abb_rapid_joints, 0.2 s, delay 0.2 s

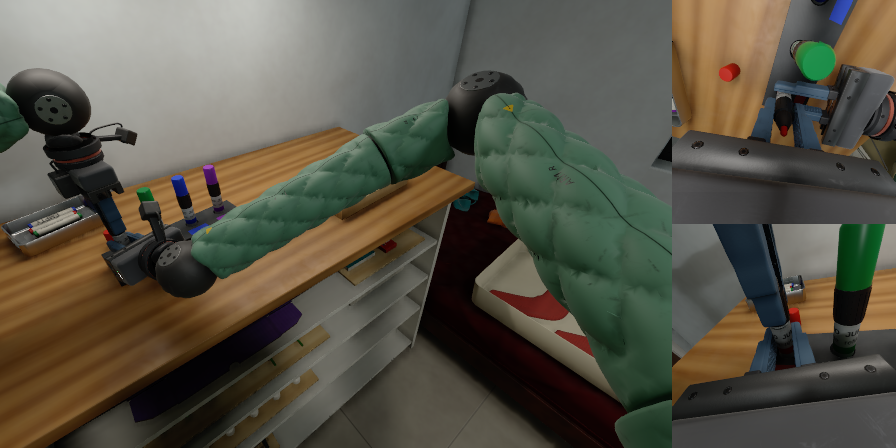R joints 100 2 -112 113 -5 -51 -68, 607 399 57, 52 83 -17, 85 -53 0, 20. L joints 106 74 -95 124 99 -96 -168, 606 397 102, 0 0 -100, -62 -79 0, 24. Torso joints 442. Base. Camera 148 5 437, 80 -1 -59, -1 -100 0
T_ROB_R: MoveAbsJ [100.4,1.6,-111.5,113.0,-5.2,-50.8,-67.7], vmax, fine, tool0;
T_ROB_R: g_MoveTo 20.4;
T_ROB_L: MoveAbsJ [106.1,73.5,-95.5,123.7,98.7,-95.6,-167.7], vmax, fine, tool0;
T_ROB_L: g_MoveTo 23.7;
Set_torso [442.5];
Set_base [0.0,0.0,0.0];

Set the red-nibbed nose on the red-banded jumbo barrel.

T_ROB_R: MoveAbsJ [100.5,1.6,-111.5,113.0,-5.1,-50.8,-67.7], vmax, fine, tool0;
T_ROB_R: g_MoveTo 0.5;
T_ROB_L: MoveAbsJ [106.0,73.6,-95.4,123.7,98.7,-95.5,-166.1], vmax, fine, tool0;
T_ROB_L: g_MoveTo 33.7;
